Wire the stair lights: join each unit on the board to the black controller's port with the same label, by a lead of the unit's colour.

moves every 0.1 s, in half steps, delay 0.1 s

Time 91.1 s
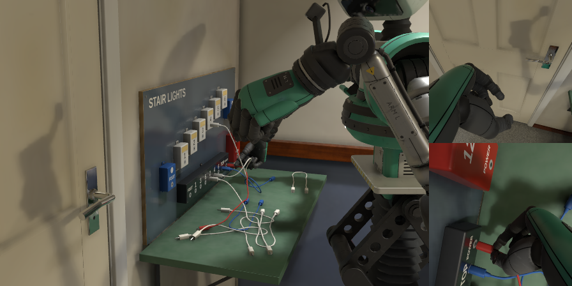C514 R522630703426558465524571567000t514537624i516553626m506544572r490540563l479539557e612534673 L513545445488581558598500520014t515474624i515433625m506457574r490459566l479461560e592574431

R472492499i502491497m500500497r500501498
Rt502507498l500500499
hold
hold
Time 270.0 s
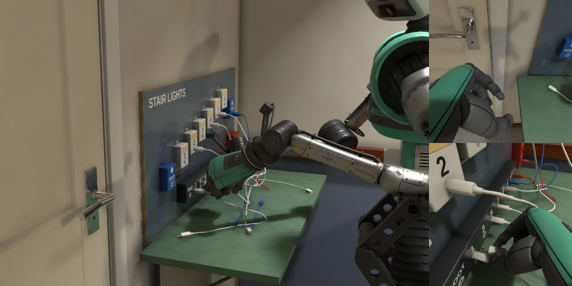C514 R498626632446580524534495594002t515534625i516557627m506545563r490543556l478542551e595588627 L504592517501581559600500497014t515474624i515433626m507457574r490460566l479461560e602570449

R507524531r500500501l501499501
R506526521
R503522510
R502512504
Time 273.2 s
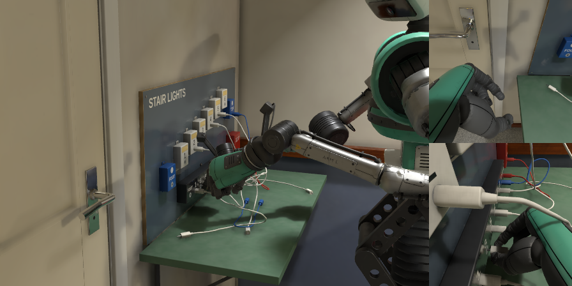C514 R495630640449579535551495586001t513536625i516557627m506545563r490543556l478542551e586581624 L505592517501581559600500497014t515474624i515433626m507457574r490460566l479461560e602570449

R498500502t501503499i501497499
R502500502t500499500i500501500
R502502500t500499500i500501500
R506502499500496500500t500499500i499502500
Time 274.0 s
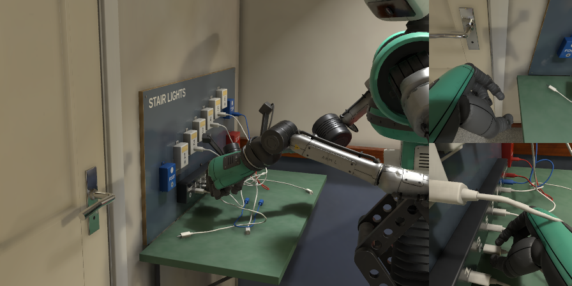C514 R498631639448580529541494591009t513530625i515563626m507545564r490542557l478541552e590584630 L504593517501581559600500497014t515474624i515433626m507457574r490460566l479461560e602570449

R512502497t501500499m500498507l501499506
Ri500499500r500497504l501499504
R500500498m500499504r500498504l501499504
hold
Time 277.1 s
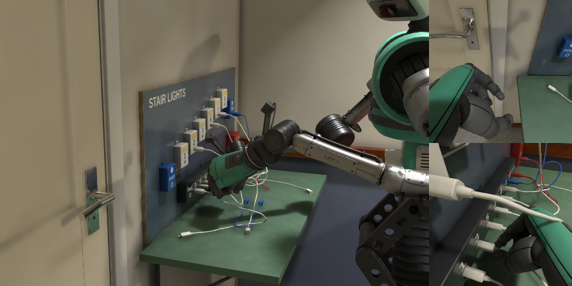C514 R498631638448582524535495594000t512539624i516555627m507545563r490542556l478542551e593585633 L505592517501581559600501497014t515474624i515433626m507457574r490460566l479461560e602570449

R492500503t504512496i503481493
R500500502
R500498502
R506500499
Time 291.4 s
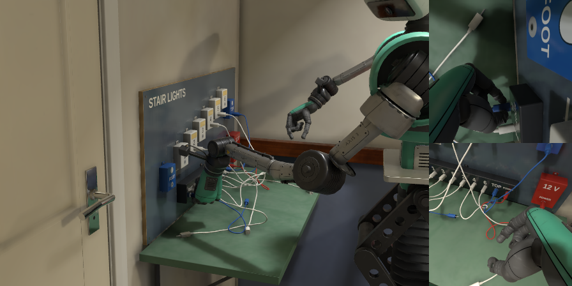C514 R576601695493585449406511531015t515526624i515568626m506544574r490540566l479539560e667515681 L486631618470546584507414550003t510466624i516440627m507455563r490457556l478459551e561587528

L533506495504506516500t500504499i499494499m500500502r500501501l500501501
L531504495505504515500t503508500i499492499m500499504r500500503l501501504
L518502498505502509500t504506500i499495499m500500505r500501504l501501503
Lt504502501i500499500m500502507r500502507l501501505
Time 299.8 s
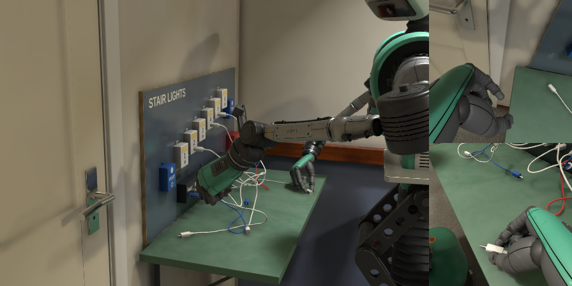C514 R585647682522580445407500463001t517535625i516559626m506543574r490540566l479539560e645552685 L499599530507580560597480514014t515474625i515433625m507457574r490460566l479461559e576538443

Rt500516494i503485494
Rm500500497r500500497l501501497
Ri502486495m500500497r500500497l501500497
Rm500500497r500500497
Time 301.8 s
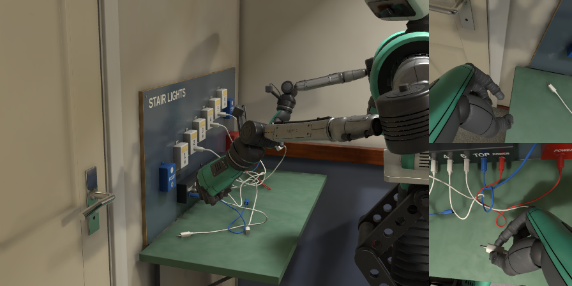C514 R556606692509564424444566549001t516536624i516559626m507545563r490543556l478542551e644538688 L499599531507580560597480514014t515474625i515433625m507457574r490460566l479461559e576538443

R458438514492568499500m500500501r500499501l500500501
R457436512494570501500t501507498
R457436512494570503500m500500502r500499501
R455436512494568503500
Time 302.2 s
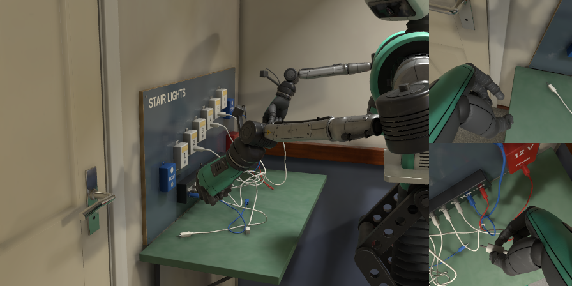C514 R546593695469561427474569568001t516536624i516559625m507545564r490542557l478542552e649534688 L499599531507580560597480514014t515474625i515433625m507457574r490460566l479461559e576538443

R453438510496568504500
R447438511496570504500
R443440511496568504500
R437448512496560504500e457504504
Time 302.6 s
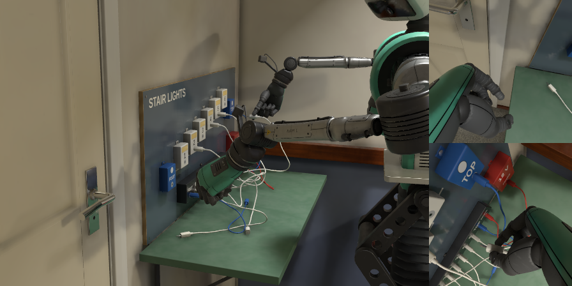C514 R534580699436558449507570571001t516536624i516559625m507545565r490542558l478542552e647534688 L499599531507580560597480514014t515474625i515433625m507457574r490460566l479461559e576538443

R436458514498550504500
R445476513500532504500
R461494510500514502500i501492498
R479500506500504500500i501493498
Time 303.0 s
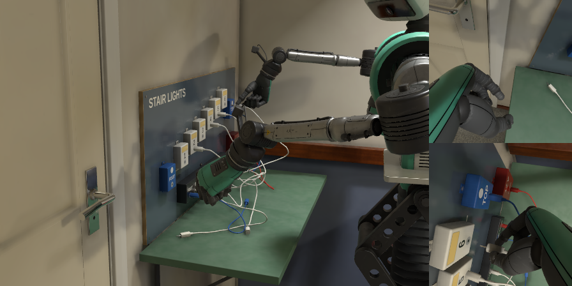C514 R522574702425556466523571567001t516536624i516559625m507545565r490542558l478542552e637536689 L499600531508580560597480514014t515474625i515433625m507457574r490460566l479461559e576538443

hold
hold
R502500500
hold
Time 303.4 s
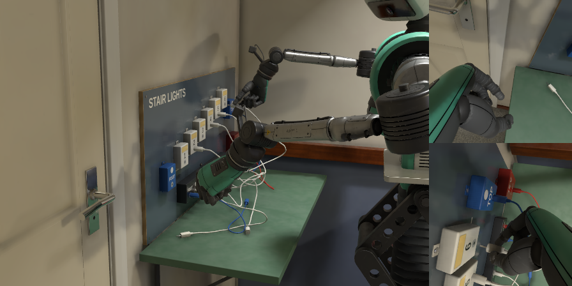C514 R521574702425556466523571567001t516536624i516559626m507545565r490542558l478542552e635536689 L499599531507580560597480514014t515474625i515433625m507457574r490460566l479461559e576538443

hold
hold
hold
hold
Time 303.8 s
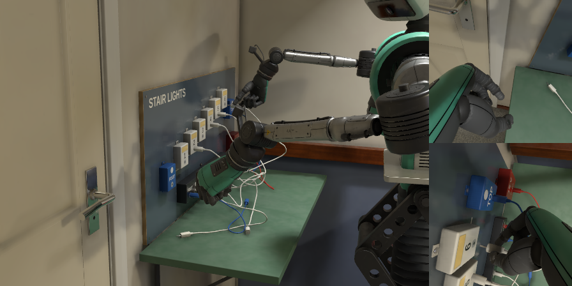C514 R521574702425556466523571567001t516536624i516559626m507545565r490542558l478542552e635536689 L499599531507580560597480514014t515474625i515433625m507457574r490460566l479461559e576538443

hold
R494494503497502492500
R489488507495504485500
R485490505497502490500
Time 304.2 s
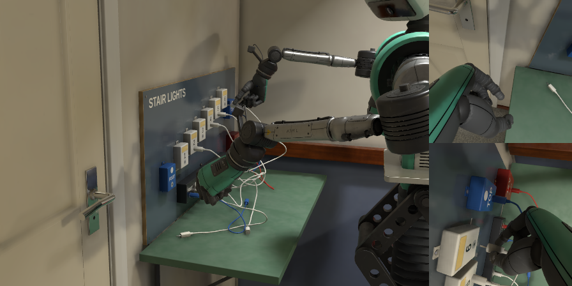C514 R520573703427560466528571565001t516536624i516559626m507545565r490542558l478542552e632536688 L499599531507580560597480514014t515474625i515433625m507457574r490460566l479461559e576538443

R488496503498500496500
R490498503
R491498505
hold
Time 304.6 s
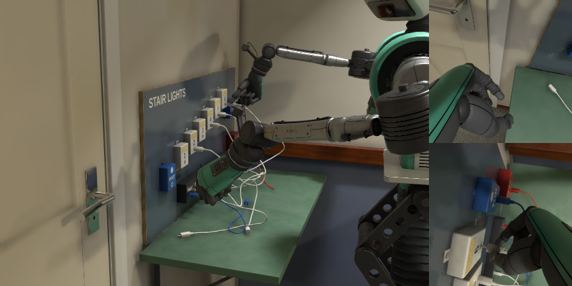C514 R518573704428561465529571564001t516536624i516559626m507545565r490542558l478542552e628536688 L499599531507580560597480514014t515474625i515433625m507457574r490460566l479461559e576538443

hold
hold
hold
R498500500t502507498i501492497
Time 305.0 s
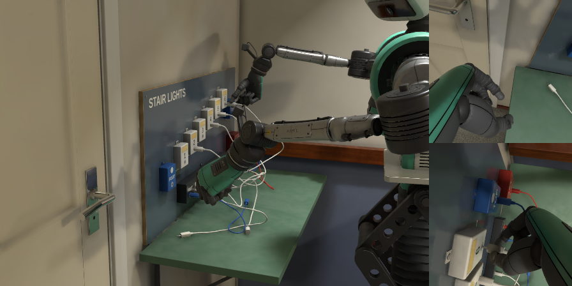C514 R518573704428561466529571564001t516536624i516559626m507545565r490542558l478542552e628536688 L499599531507580560597480514014t515474625i515433625m507457574r490460566l479461559e576538443

Rt502508498i501490497m500500499r500501500
Rt503510497i502489496r500501499l501500499
Rt503512496i502488496m500500498
R494500499500502500500t503520493i503481493m500500499l501500500
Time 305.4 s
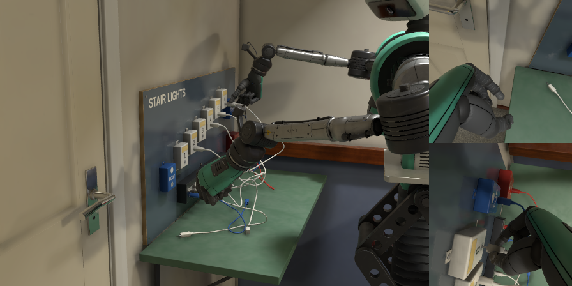C514 R518573704428561466529571564001t517536624i516558625m507545564r490543557l478542551e628536688 L499599531507580560597480514014t515474625i515433625m507457574r490460566l479461559e576538443

R490500499502506502500t504529487i506472486
R488500499502508502500t504530486i506471485
R484500498500506502500i506470485l500500499
R482500498m500500499r500500499
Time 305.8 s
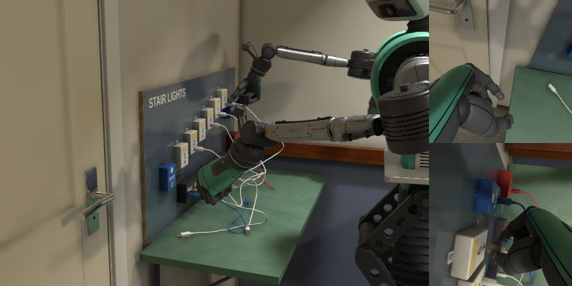C514 R516573704426560469531571564000t516537624i516558625m507545564r490543557l479542552e627537688 L499599530507580560597481514014t515474625i515433625m507457574r490460566l479461559e576538443

R482500500
R480498500
R476498500
hold
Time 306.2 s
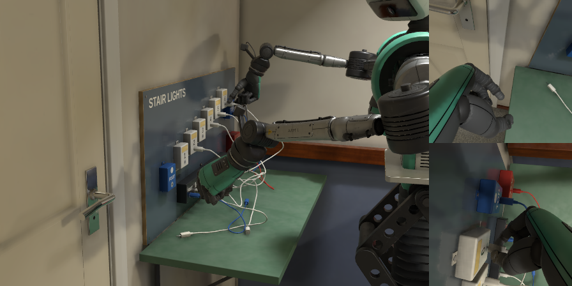C514 R515573705426560469532571563000t515538624i516559625m507545563r490543556l478542551e625537687 L500599531507580560597481514014t515474625i515433625m507457574r490460566l479461559e575538443

Rt504528487i506470485
R482500498
hold
hold
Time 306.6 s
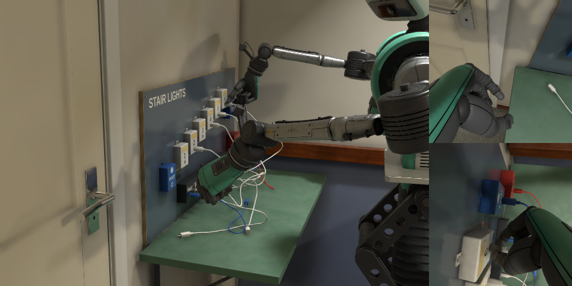C514 R514573705426560470532571563000t514538624i516559626m507545563r490543556l478542551e624537687 L499599531507580560597481514014t515474625i515433625m507457574r490460566l479461559e576538443

hold
R484498496
R486496497
R494498497
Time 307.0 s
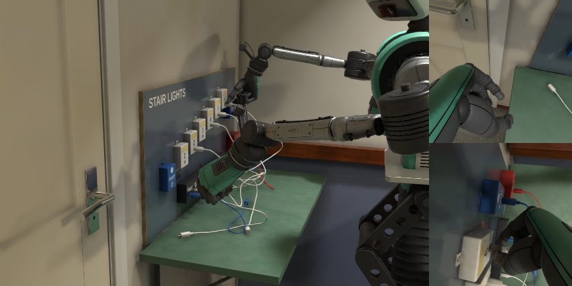C514 R514573705426560470532571563000t514539623i516560626m507545563r490543556l478542551e624537687 L499599531507580560597481514014t515474625i515433625m507457574r490460566l479461559e576538443

R500500498
R504500498
R506500499
hold
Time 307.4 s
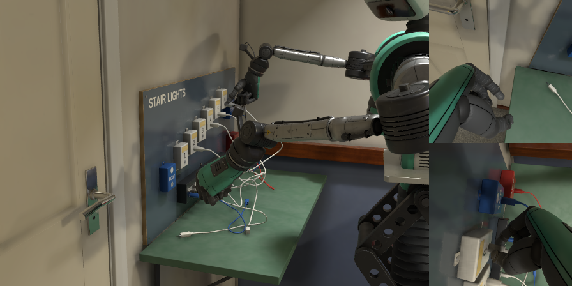C514 R515573705426560469531571563000t515538624i516559626m507545563r490543556l478542551e626537687 L499600530507580560597480514014t515474625i515433625m507457574r490460566l479461559e576538443

R504500498500500500500t502522491i504476490
Rt502523490i504475489
Rt501521491i503476490
Rt500518493i501481492
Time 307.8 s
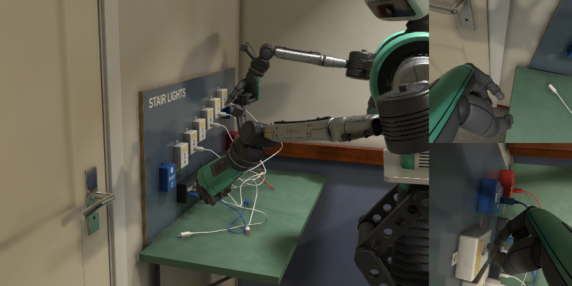C514 R515573704426560469531571563000t517538624i519559626m507545563r490543556l478542551e626537688 L499600530507580560597480514014t515474625i515433625m507457574r490460566l479461559e576538443

Rt500521491i501478490
Rt500511496i500488496
R504498502t500501500i501500500
R506496501t501500500i503501500
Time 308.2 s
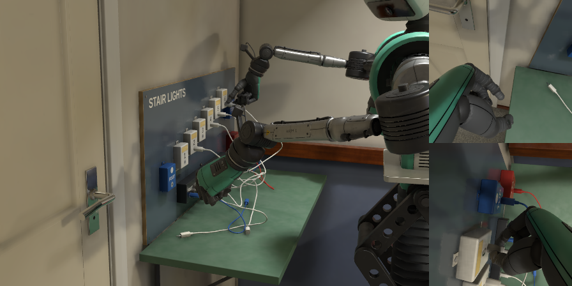C514 R515573705426560469531571563001t517536624i518559626m507545563r490543556l478542551e626537688 L499600531508580560597480514014t515474625i515433625m507457574r490460566l479461559e576538443

Rt501499500i501502500
R512486503t500499499i501502500
R521468508t500498500i501502500
R528442497504494500500t499491500i499507500m500499504r500500503l500499503
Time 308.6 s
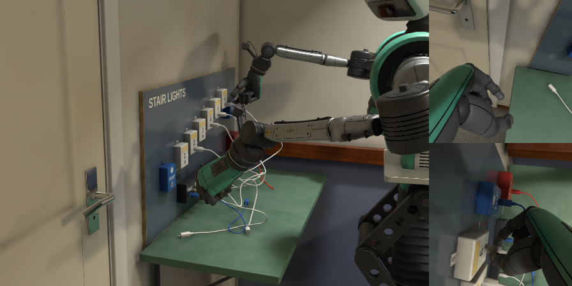C514 R518570706426560470531571563004t517535624i519562626m507545563r490543556l478542551e629536688 L499600531508580560597480514014t515474625i515433625m507457574r490460566l479461559e576538443

R531418469508484499500i497505499m500499506r500499504
R518416433512474497500t499494500m500500506r500498507l500498506
R495438401518466498500t499498500i498501500m499500506
R477470379524460498500t499499500i499500500m499500506r499501503l500500503e476488498
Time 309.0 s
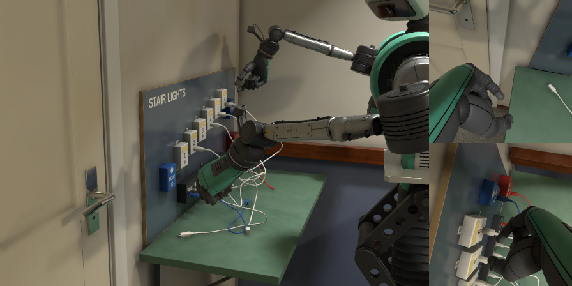C514 R521554693432564463520564574014t516527624i516567625m507544570r490541563l478539557e630533688 L499599531507580560597480514014t515474625i515433625m507457574r490460566l479461559e576538443

R474500375526460496500i499500500m500499504r500500502l501500502e468496495
R476520375528462499500m500500502r500500502e461506492
R478534377528464501500m500500501e459510490
R479548379528466501500r500499501l500500501
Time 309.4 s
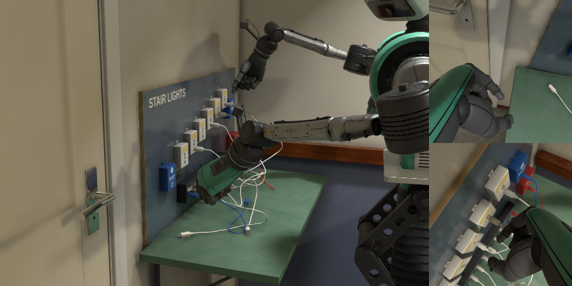C514 R516556670443572460501549587014t515526624i515568625m506543574r490541565l479539558e625532688 L499599531507580560597480514014t515474625i515433625m507457574r490460566l479461559e576538443

R479554383528470503500r500499501
R477560385524474504500
R477566387522478506500e440524474
R478570391520482506500e439526470
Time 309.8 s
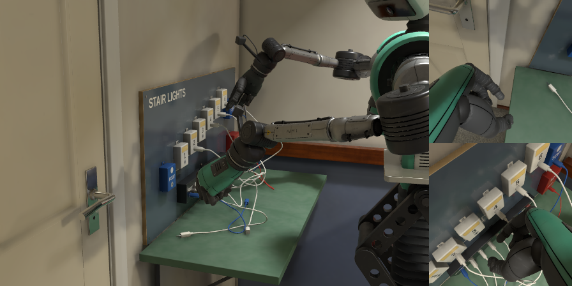C514 R511571642450579464479529593014t515526624i515568625m506543574r490540566l478539559e611538683 L499600531507580560597480514014t515474625i515433625m507457574r490460566l479461559e576538443

R480574394520486506500e433530461
R480578398517488508500e432536453
R479580400517488508500e435538448
R477586403515490507500e437542440
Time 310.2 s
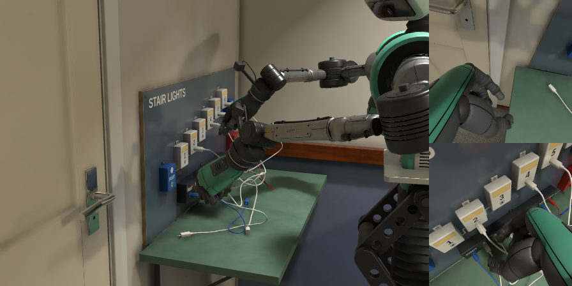C514 R506587620450581470469515594014t515526624i515568625m506543574r490540566l478539559e596545674 L499600531507580560597480514014t515474625i515433625m507457574r490460566l479461559e576538443

R475588407513492507500e440544432
R474592413512492505500e447546427
R474598419510494505500e455548423
R471602429510494505500e463548420
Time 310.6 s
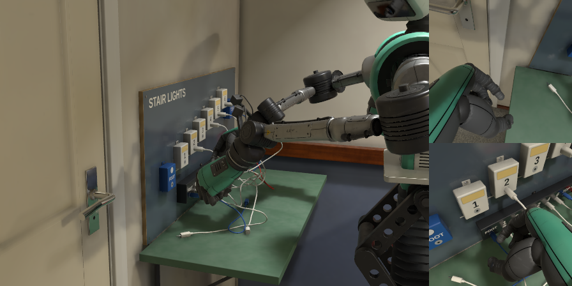C514 R500607602448582474463505593014t515526624i515568625m506543574r490540566l478539559e584555658 L499599531507580560597480514014t515474625i515433625m507457574r490460566l479461559e576538443

R468608437508496505500e472550419
R465606448506496503500e480546420
R466600461504496502500e487542426
R470580477e494532441
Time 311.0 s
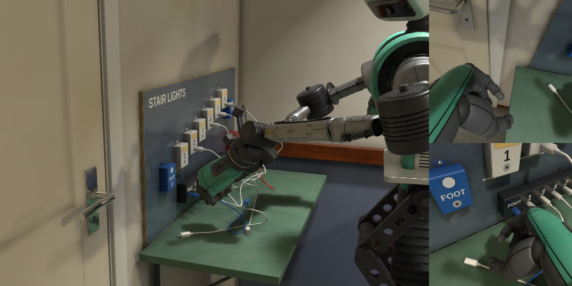C514 R493629590447582477459500591014t515526624i515568625m506543574r490540566l478539559e579564641 L499599530507580560597480514014t515474625i515433625m507457574r490460566l479461559e576538443

R477560490500498500500e498524458
R484536498e500512476
hold
R500504504
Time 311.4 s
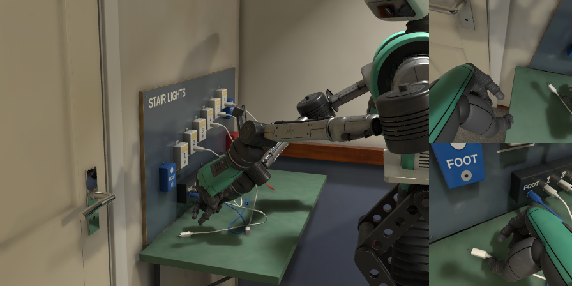C514 R489638588447582476458500591014t515526624i515568625m506543574r490540566l478539559e578568635 L499599531507580560597480514014t515474625i515433625m507457574r490460566l479461559e576538443

hold
hold
hold
R488506495t500502500i500498500
R475514490t500507499i500494499
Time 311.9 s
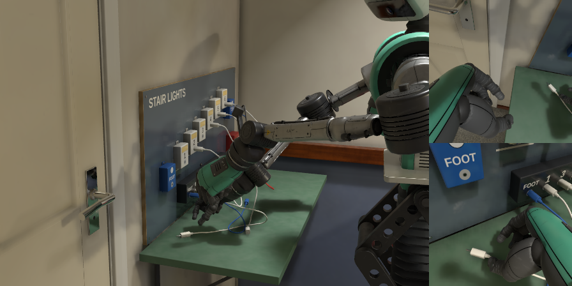C514 R489638588447582476458500591014t515527624i515567625m506543574r490540566l478539559e578568634 L499599531507580560597480514014t515474625i515433625m507457574r490460566l479461559e576538443

R469522485498498502500t500502500i500499500
R471526485t501507498i501493498m500500499r500500499
R477526488t500498501i500501501m500500501r500500501
R483526492r500500501e508518459
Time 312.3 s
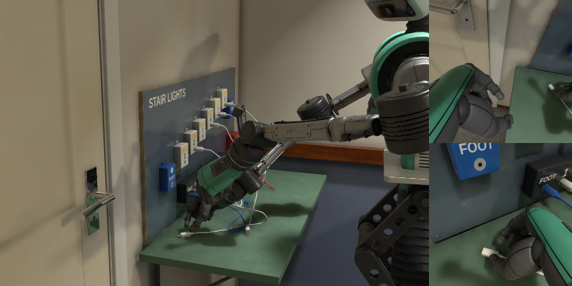C514 R482644585447581475457500591005t516532623i516562624m506543574r490540566l478539559e577570625 L499600530507580560597480514014t515474625i515433625m507457574r490460566l479461559e576538443

R490522497i499503501m500500501e511520471
R496516500e508514483
Re505506492
hold
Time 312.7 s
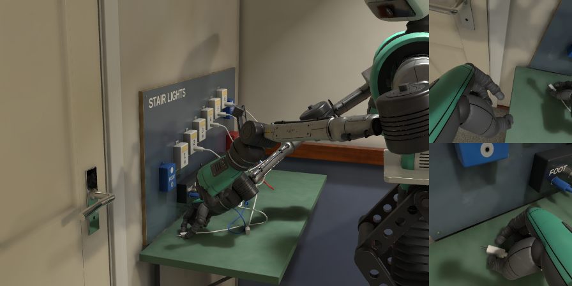C514 R481647585447581475457501591010t516529625i515565625m506543575r490540567l478539559e579573620 L499599531507580560597480514014t515474625i515433625m507457574r490460566l479461559e575538443

hold
Rt499499500
Rt499504500i500497500
R500504500t499506500i500495500
Ri500495500
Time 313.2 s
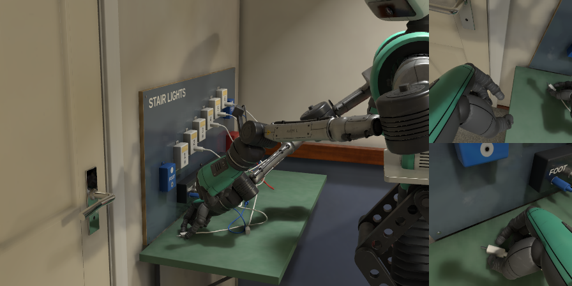C514 R481647584447581475458500591007t517531625i515563626m506543575r490540567l478539559e579573620 L499599530507580560597480514014t515474625i515433625m507457574r490460566l479461559e576538443

Rt498506500i500494500e506510497
Rt498506500i500494500
Rt498503499i500498499
R500506500t499507497i501493497m500500499r500500499
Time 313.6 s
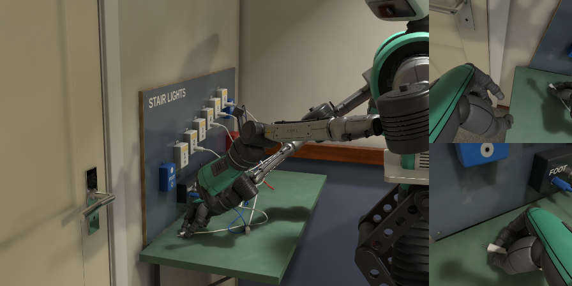C514 R481647584447581475458500591002t516535626i515559626m506543575r490540567l478539559e580574620 L499599530507580560597480514014t515474625i515433625m507457574r490460566l479461559e576538443

Rt500512495i502488495m500500497r500500497l501500498
Rt500516494i503485495
Rm500500497r500500497l501500497
Rm500500497r500500497
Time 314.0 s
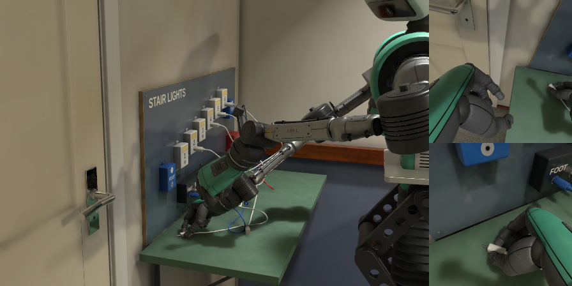C514 R481647584447581475458501591000t517536624i517558625m506543572r490540564l479539557e580574620 L499599530507580560597480514014t515474625i515433625m507457574r490460566l479461559e576538443

Rm500500497r500500497l500500498
Rm500500497r500500497l500500498
R502502500
R512496497t500514495m500500497r500500497l500501498
R525484494
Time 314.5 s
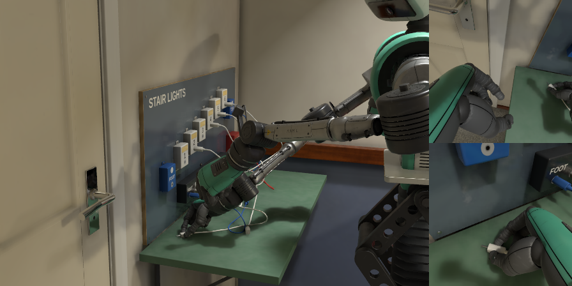C514 R481647584447581475458500591000t517536624i517559626m506544568r490540560l479540554e580574621 L499599530507580560597480514014t515474625i515433625m507457574r490460566l479461559e576538443

R537452489t501512496i501488495m500500497r500501498l500501498
R546420486t501510497i501489496m500500497r500501498l500501498
R537400495498504498500t501512496i501488495
R521392510494512497500t501513496i501486495m500501498r499501499l500501499
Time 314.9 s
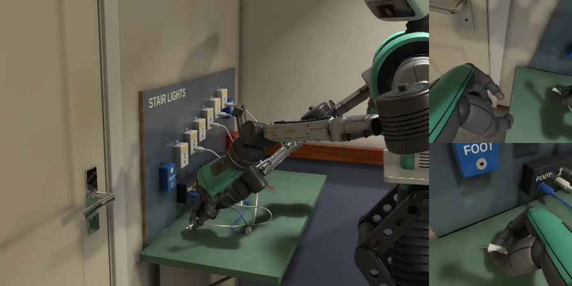C514 R489636582447581475458501591000t516536624i516559625m506544564r490541557l478541552e581573632 L499599531508580560597480514014t515474625i515433625m507457574r490460566l479461559e575538443

R515400534486528495500t502514496i502486495e494476538
R515414554479544492500m500501499r500502499e497480532
R518430566474552494500e504490526
R517444570474554496500r500502499e508498523
